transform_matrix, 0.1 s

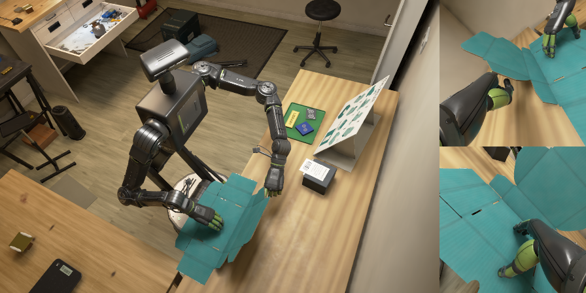R 325 -303 875, 2 2 -100, 97 25 3, 96, tips 16 -8 123, 21 106 124, 4 107 125, -13 107 122, -28 104 102. L 528 -114 945, 3 -23 -97, -17 96 -24, 0, tips 28 -83 88, 17 -147 91, 5 -40 64, -9 -38 58, -21 -38 54. Base. Camera 751 -705 2138, -36 49 -79, 87 47 -11
right matrix: -0.249 0.968 0.023 0.325 0.968 0.249 0.024 -0.303 0.018 0.029 -0.999 0.875; gripper: 0.096; thumb: 0.016 -0.008 0.123; index: 0.021 0.106 0.124; middle: 0.004 0.107 0.125; ring: -0.013 0.107 0.122; little: -0.028 0.104 0.102
left matrix: -0.985 -0.169 0.034 0.528 -0.172 0.957 -0.235 -0.114 0.007 -0.237 -0.971 0.945; gripper: 0.000; thumb: 0.028 -0.083 0.088; index: 0.017 -0.147 0.091; middle: 0.005 -0.040 0.064; ring: -0.009 -0.038 0.058; little: -0.021 -0.038 0.054
base: 0.000 0.000 0.000

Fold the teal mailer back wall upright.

right matrix: -0.248 0.968 -0.026 0.321 0.968 0.249 0.026 -0.304 0.032 -0.019 -0.999 0.865; gripper: 0.084; thumb: 0.016 -0.007 0.123; middle: 0.005 0.097 0.127
left matrix: -0.988 -0.156 0.010 0.493 -0.156 0.977 -0.148 -0.111 0.013 -0.148 -0.989 0.971; index: 0.029 -0.142 0.099; middle: 0.005 -0.039 0.064
